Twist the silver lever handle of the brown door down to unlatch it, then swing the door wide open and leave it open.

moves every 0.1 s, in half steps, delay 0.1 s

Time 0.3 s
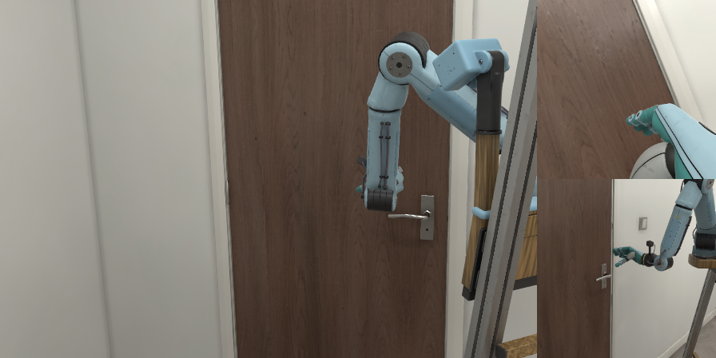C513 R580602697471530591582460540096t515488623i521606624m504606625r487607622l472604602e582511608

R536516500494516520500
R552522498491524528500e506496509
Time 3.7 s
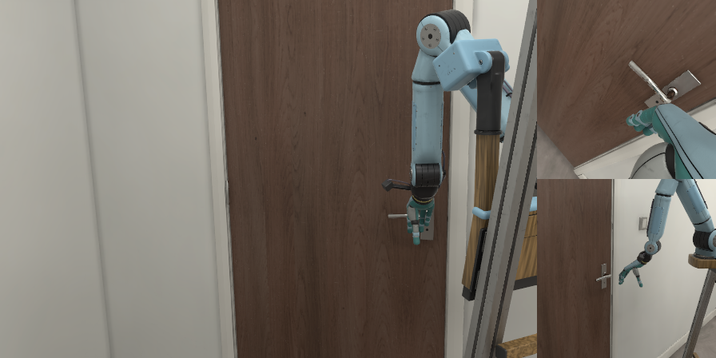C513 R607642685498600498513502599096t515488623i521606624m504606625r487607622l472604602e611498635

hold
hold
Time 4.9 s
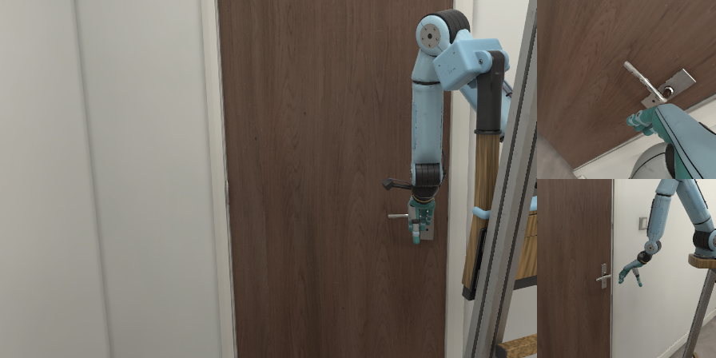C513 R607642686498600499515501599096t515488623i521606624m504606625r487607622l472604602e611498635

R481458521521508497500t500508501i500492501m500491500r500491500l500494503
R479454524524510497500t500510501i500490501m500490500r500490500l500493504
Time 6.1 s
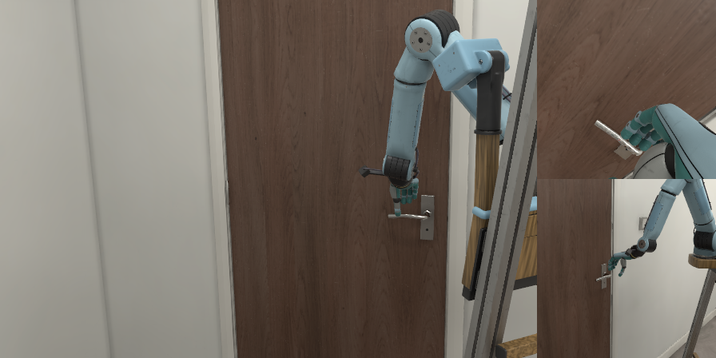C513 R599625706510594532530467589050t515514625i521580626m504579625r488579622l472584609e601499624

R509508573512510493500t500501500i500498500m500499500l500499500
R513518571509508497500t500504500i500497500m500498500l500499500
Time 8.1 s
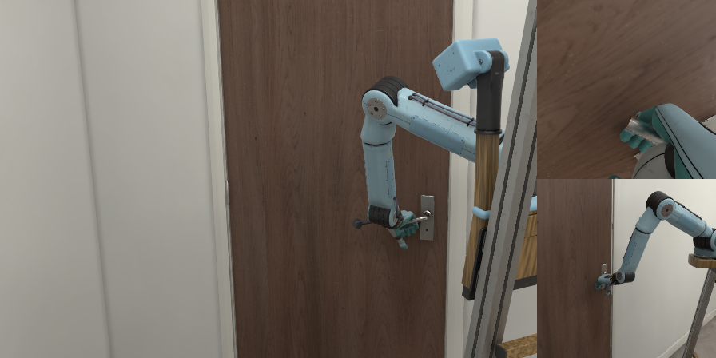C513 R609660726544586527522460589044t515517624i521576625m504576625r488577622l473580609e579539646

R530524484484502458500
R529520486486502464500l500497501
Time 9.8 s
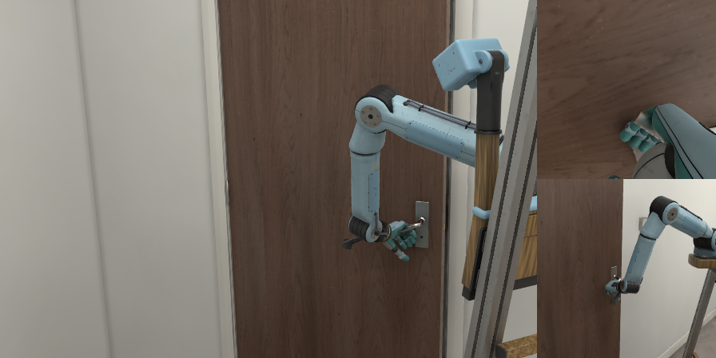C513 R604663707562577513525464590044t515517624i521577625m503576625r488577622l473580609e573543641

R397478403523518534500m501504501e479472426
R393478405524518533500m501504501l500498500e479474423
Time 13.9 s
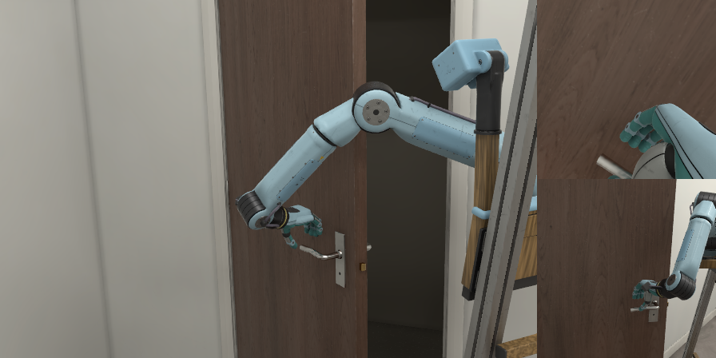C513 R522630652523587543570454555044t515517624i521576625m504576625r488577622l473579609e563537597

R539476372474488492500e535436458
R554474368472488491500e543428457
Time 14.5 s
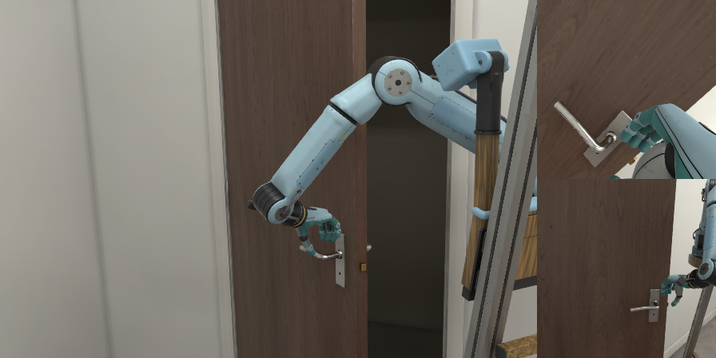C513 R533625623525593527561463570044t515517624i521576625m504576625r488577622l473579609e573521588

R626466430477478494500e588402487
R636458461481474497500
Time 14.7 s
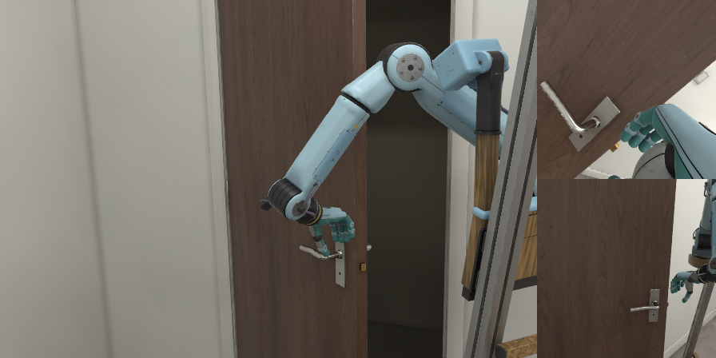C513 R541623614525594522556467576044t515517624i521576625m504576625r488577622l473579609e578513587

R639450489484472499500
R635442520487468501500
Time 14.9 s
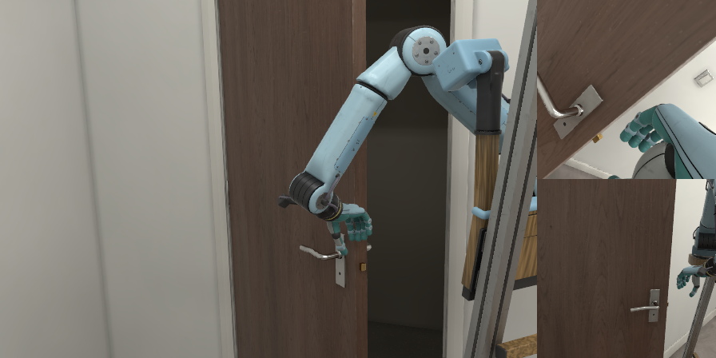C513 R552620610525595519551471581044t515517624i521576625m504576625r488577622l473579609e586505586

R625434547491466503500
R607426574494462508500
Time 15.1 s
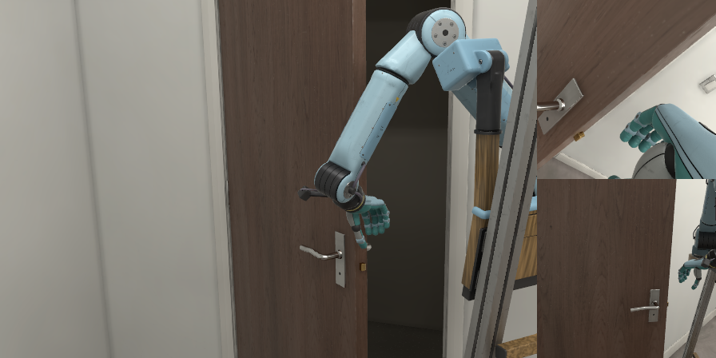C513 R562616610523596517543475586044t515517624i521576625m504576625r488577622l473579609e596497587

R589420590498460511500
R567416602501456510500
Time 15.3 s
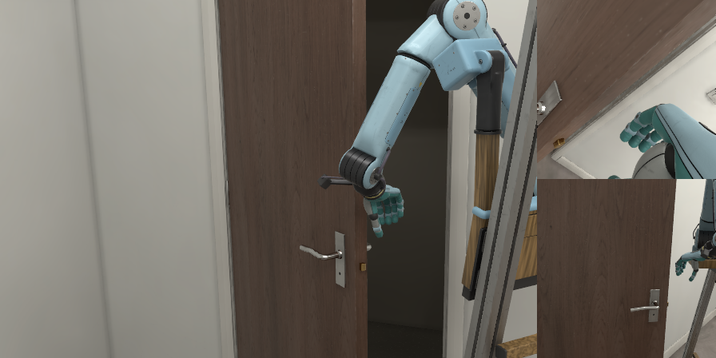C513 R571610615519597517535477591044t515517624i521576625m504576625r488577622l473579609e608489589

R546412608502454511500
R526414606506452513500
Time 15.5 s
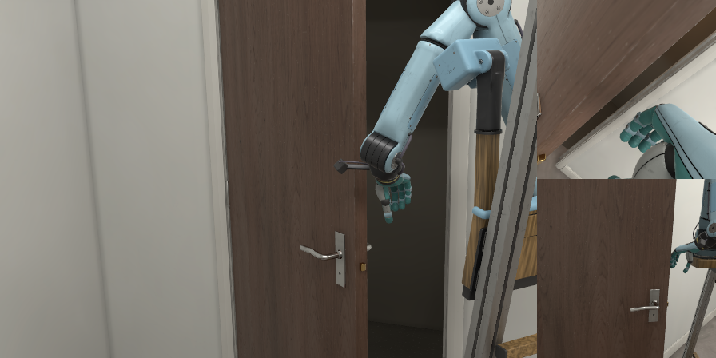C513 R577604623514597518524479595044t515517624i521576625m504576625r488577622l473579609e622482592

R512416601507452514500
R496422593508450513500
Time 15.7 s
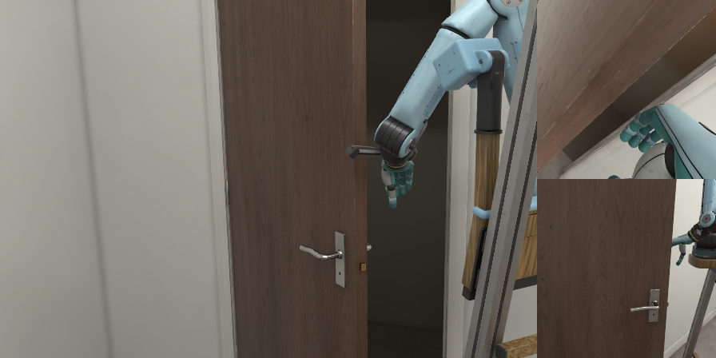C513 R580597632508598520512479597044t515517624i521576625m504576625r488577622l473579609e635478593

R485428584508450513500
R473434573508450513500
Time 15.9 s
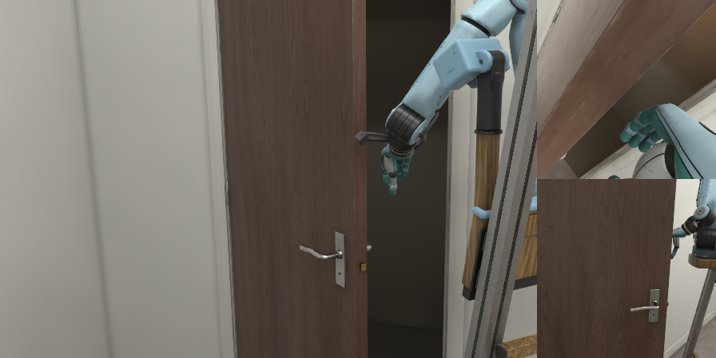C513 R580591640501597523500477597044t515517624i521576625m504576625r488577622l473579609e646476594

R467440564510450514500
R461446556510450514500
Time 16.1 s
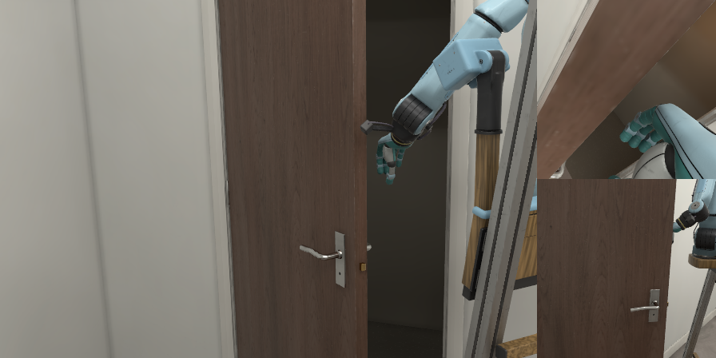C513 R578585646495597524487475596044t515517624i521576625m504576625r488577622l473579609e653476593

R456450548510450514500
R453456538510450514500
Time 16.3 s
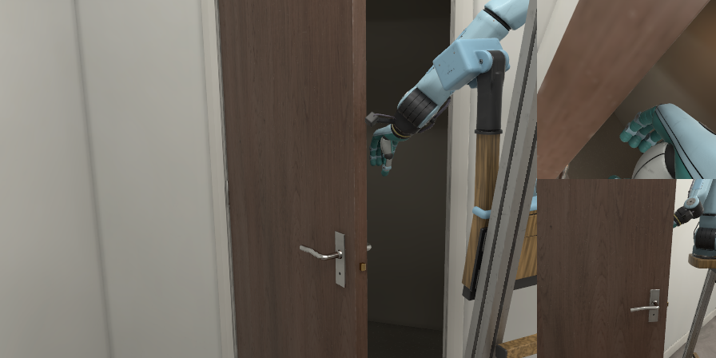C513 R574581651488596526475472593044t515517624i521576625m504576625r488577622l473579609e658476593

R448462528510452514500
R441472509508462510500
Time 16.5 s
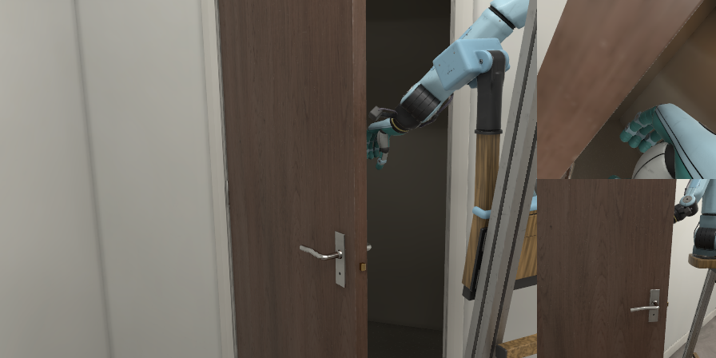C513 R571577655481595526463469588044t515517624i521576625m504576625r488577622l473579609e661476593

R433482492504472508500
R429492477504482505500
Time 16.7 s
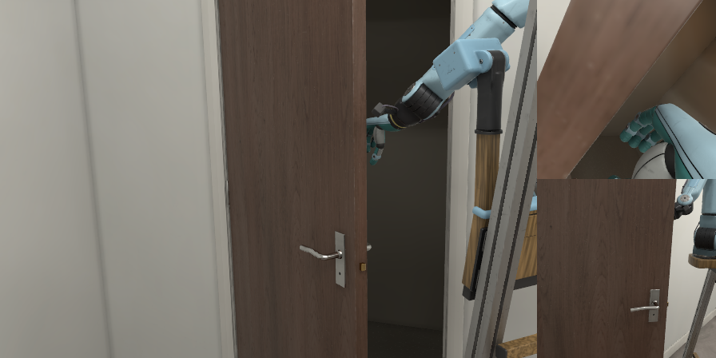C513 R566575656475593526454465582044t515517624i521576625m504576625r488577622l473579609e662476593

R430500468
R426506460502494504500
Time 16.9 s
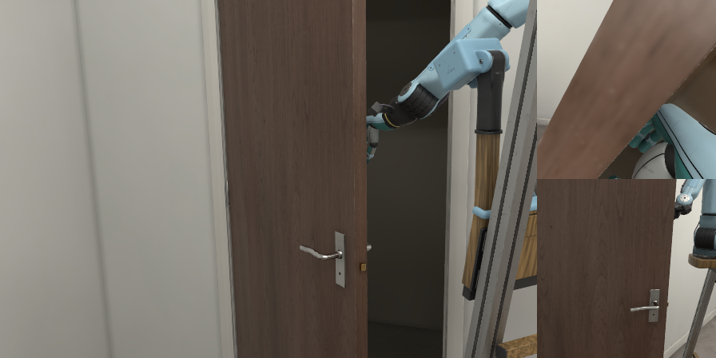C513 R560574655472593525449464578044t515517624i521576625m504576625r488577622l473579609e659476594

R418510453501494503500
R398514444501492503500i502502500
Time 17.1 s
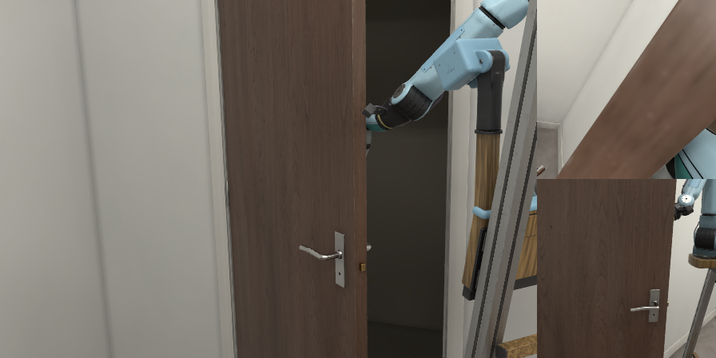C513 R556574653471592525449463577043t515517624i519575625m504576625r488577622l473579609e655476594

R387520442501492503500
R377520443501492503500
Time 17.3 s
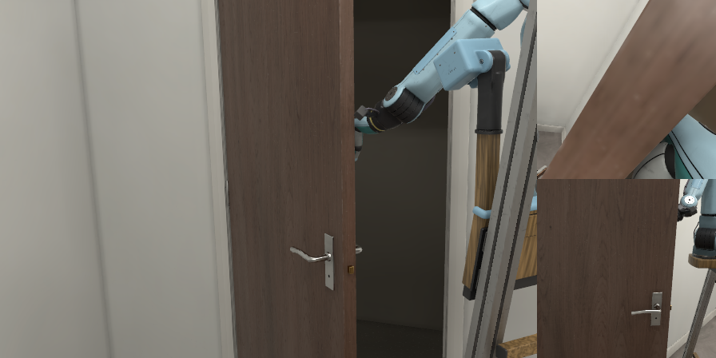C513 R548575649470592525447462576044t515517624i520575625m504576625r488577622l473579609e649476595

R368520441501492503500e389524498
R362520447501492503500
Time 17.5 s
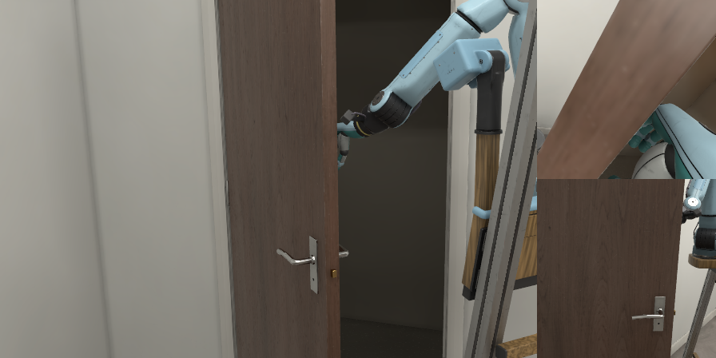C513 R538577644469592524446462575044t515517624i521576625m504576625r488577622l473579609e641477596

R358522449502492504500i501501501
R357522455502492504500
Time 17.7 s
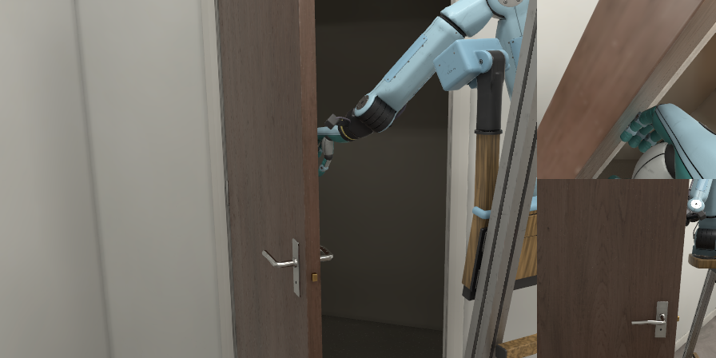C513 R527578640468592524445461574044t515517624i521576625m504576625r488577622l473579609e632479596

R355522461502492504500
R355522466504492505500
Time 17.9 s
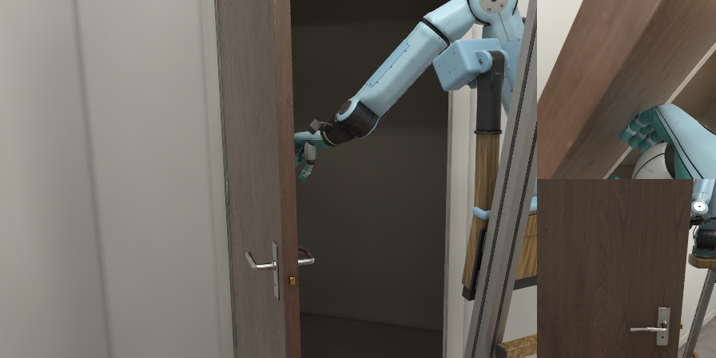C513 R516580637466591523444461573044t515517624i521577626m504576625r488577622l473579609e622482596

R354522470504492505500
R354522477504492505500
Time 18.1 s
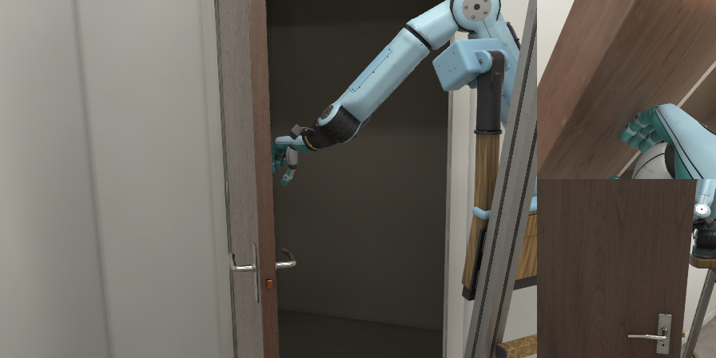C513 R504582634465591523443460571044t515517624i521577626m504576625r488577622l473579609e613486596

R352520484504492505500
R354520489504492505500i500501499
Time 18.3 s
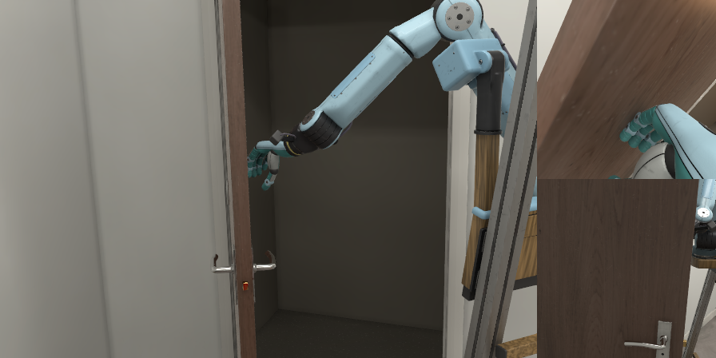C513 R492584632464590524441458569044t515517624i521576626m504576625r488577622l473579609e604491596

R355520495504492505500
R360520501504494505500
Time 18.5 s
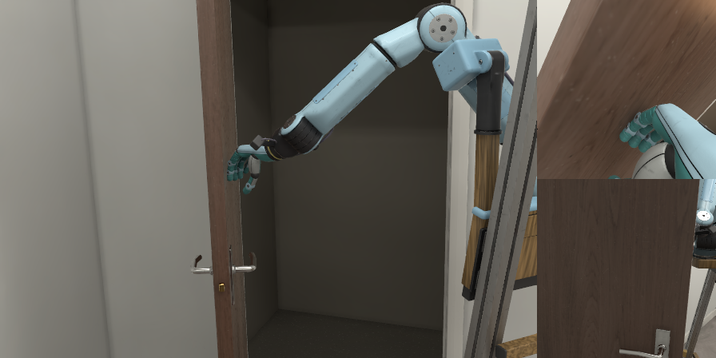C513 R480586631462590524440457568044t515517624i521576626m504576625r488577622l473579609e596497596

R369518506506494506500e411586503
R378516510506494506500e418586503
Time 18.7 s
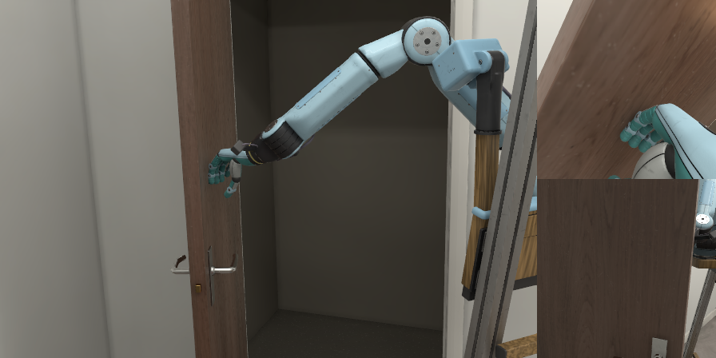C513 R468588631461589524440456566044t515517624i521577625m504576625r488577622l473579609e588504597

R389514512504494505500i500499500
R397512513504494505500
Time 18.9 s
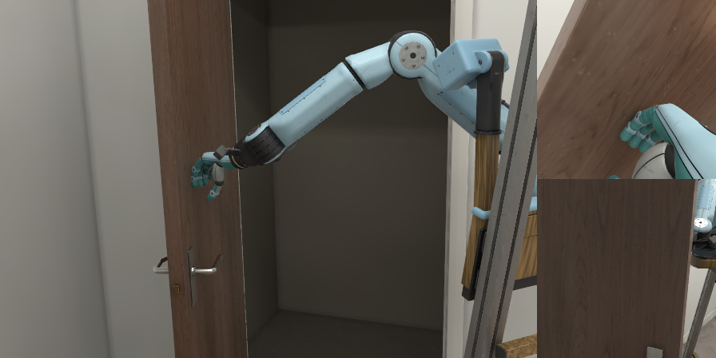C513 R457589632460588525439454565044t515517624i521577625m504576625r488577622l473579609e581511597

R405512516504496505500
R416510518504496505500
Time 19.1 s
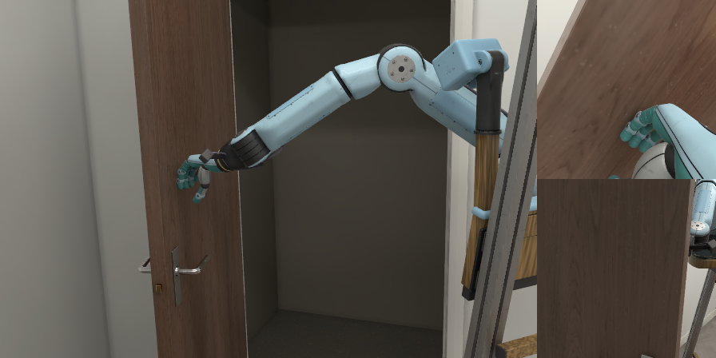C513 R448590633459588525438453563044t515517624i521576625m504576625r488577622l473579609e575518598

R424508517504496505500
R434506516
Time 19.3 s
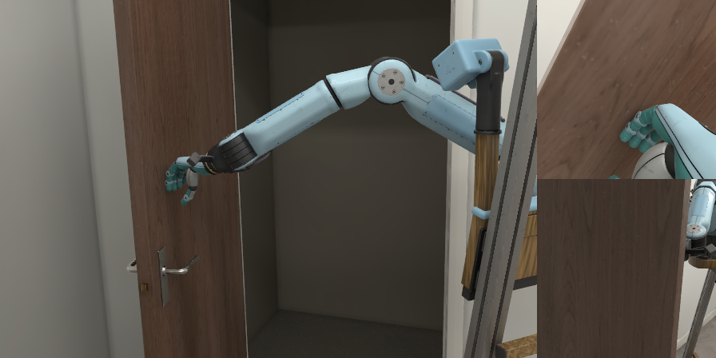C513 R441592634458587525438452562044t515517624i521576625m504576625r488577622l473579609e570524600

R441506516502498504500
R451506516502498504500
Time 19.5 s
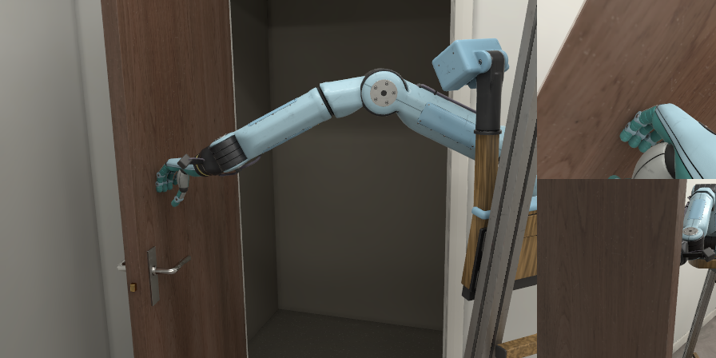C513 R435592635457586526438451561044t515517624i521576625m504576625r488577622l473579609e567531601

R461504512
R476502508
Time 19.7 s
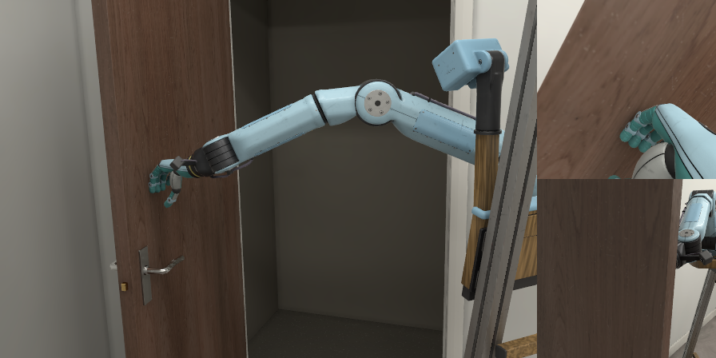C513 R430593637456586526438450560044t515517624i521576625m504576625r488577622l473579609e564536603

R488498504502498501500
hold
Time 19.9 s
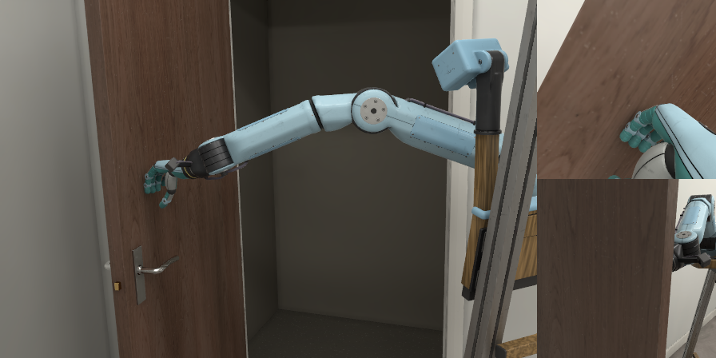C513 R428594638456586526438450560044t515517624i521576625m504576625r488577622l473579609e562540604

hold
hold
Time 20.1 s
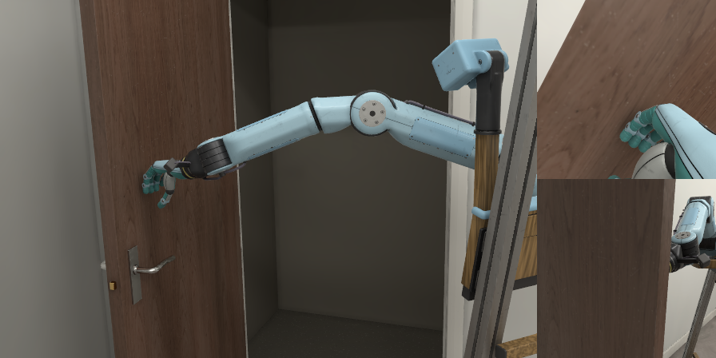C513 R427594638455586526438449560044t515517624i521576625m504576625r488577622l473579609e562541604

hold
R534496489t500496500i500504500m500504500r500504500l500504500
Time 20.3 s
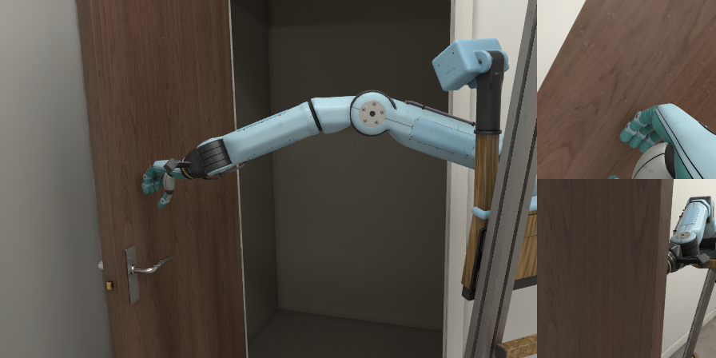C513 R427594638455586526438449559044t515517624i521576625m504576625r488577622l473579609e562541604

R566496477t500493500i500508500m500507500r500507500l500507500
R600490468t500490500i500510500m500510500r500510500l500510500
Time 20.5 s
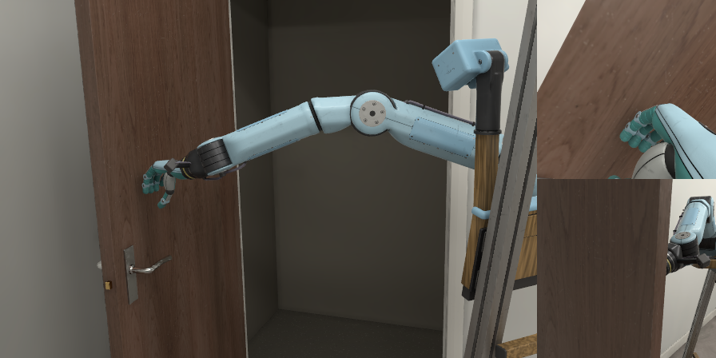C513 R428594638455586526438449559045t515517624i521577625m504577625r488577622l472580609e562540604

R620490464t500489500i500511500m500511500r500511500
R630488467t500488500i500511500m500511500r500511500l501506498e575384456
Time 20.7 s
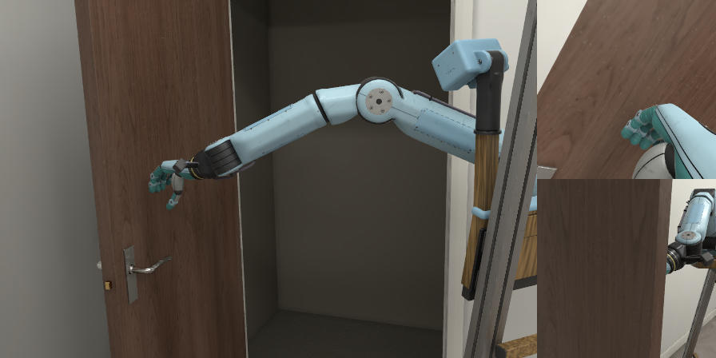C513 R434593635455585526438449559057t515511624i521583625m504583625r488583622l472586609e566531601

R632488468t500488500i500511500m500511500r500511500l500509496
R623488471t500489500i500510501m500511500r500511500l500511495
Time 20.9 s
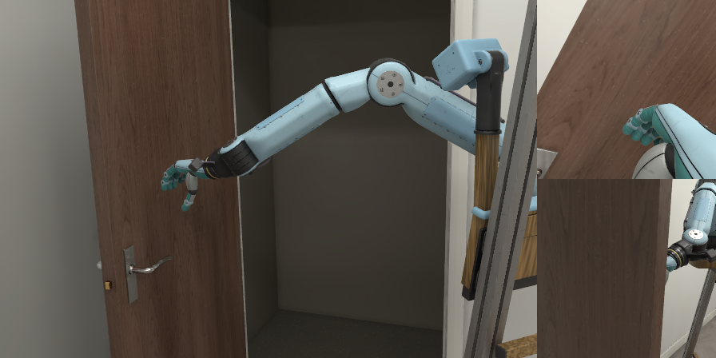C513 R444593632455585526438449559071t515504625i521590625m504590625r488591622l473590609e572521597

R605488476t501489499i500511500m500511500r500509500
R572492483t501492498i500508499m500510500r500508500l500506497
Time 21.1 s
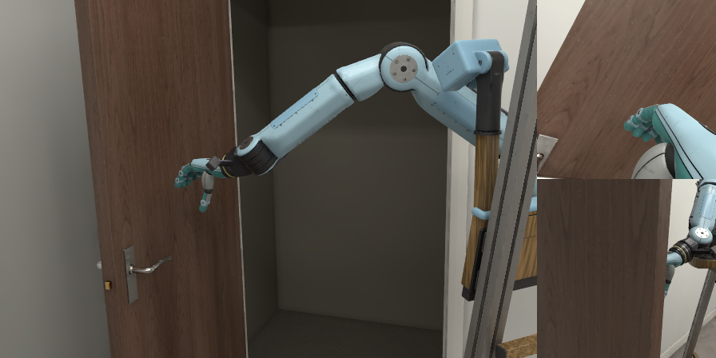C513 R454592630454585526438449559086t514496625i521598625m504597625r488598622l472597606e578514594

Rm500506500r500506500
hold
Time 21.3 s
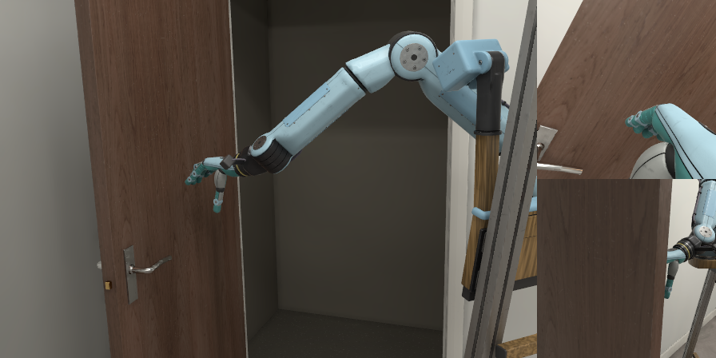C513 R461591628455585526438449559096t515490624i521604625m504604625r487603622l472601604e583509594

hold
hold
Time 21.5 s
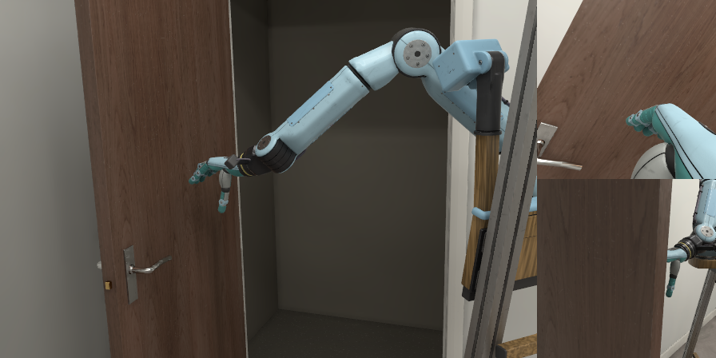C513 R463591628455585526438449559096t515488623i521605624m504606625r487607622l472603603e584508593

hold
R503496499
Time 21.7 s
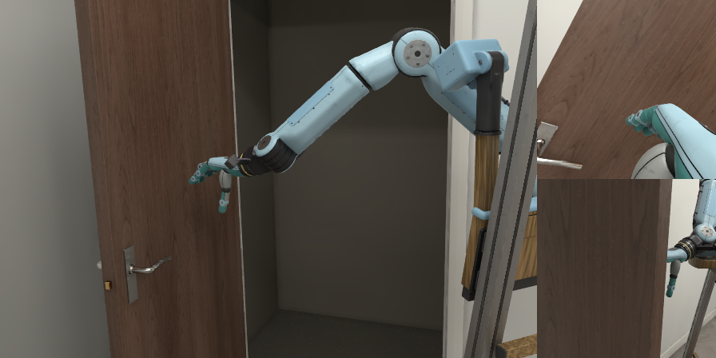C513 R463591628455585526438449559096t515488623i521606624m504606625r487607622l472603603e584508593

hold
hold
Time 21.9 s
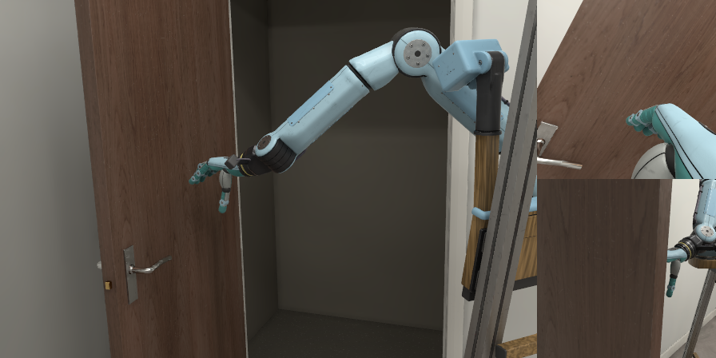C513 R463591628455585526438449559096t515488623i521606624m504606625r487607622l472603603e584508593

R503498499
hold
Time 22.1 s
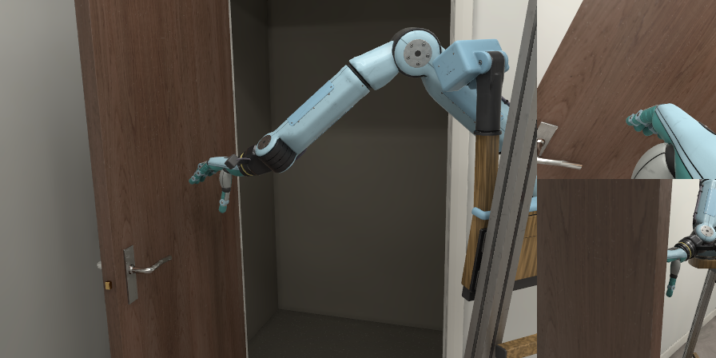C513 R463591628455585526438449559096t515488623i521606624m504606625r487607622l472603603e584508593

hold
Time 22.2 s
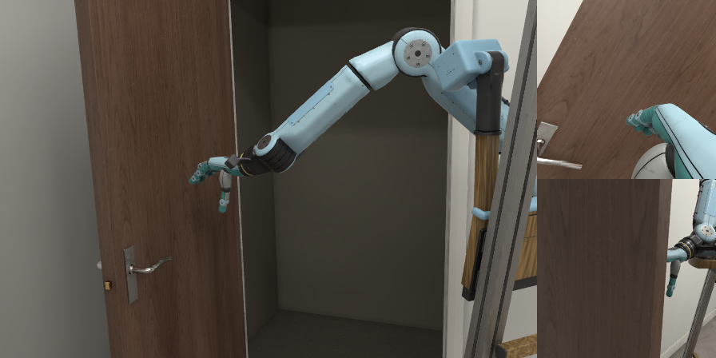C513 R463591628455585526438449559096t515488623i521606624m504606625r487607622l472603603e584508593

hold
hold
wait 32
done
